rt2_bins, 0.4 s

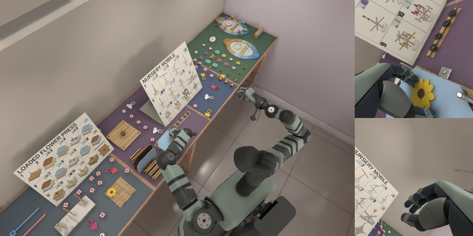R 420 -372 386, 71 0 -70, 70 0 71, 8, tips 12 29 104, 20 50 105, 5 49 105, -8 34 56. L 561 -47 48, 1 0 -100, -100 8 -1, 57, tips 13 -5 104, 20 -75 106, 5 -74 105, -8 -33 55. Base. Camera 29 432 1407, 40 -36 -84, -62 -78 4

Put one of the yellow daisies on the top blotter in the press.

0 128 128 128 128 128 128 230 128 128 128 128 128 128 128 128 128 128 128 128 128 128 129 128 128 128 50 128 129 128 128 128 128 128 126 128 128 128 128 128 128 128
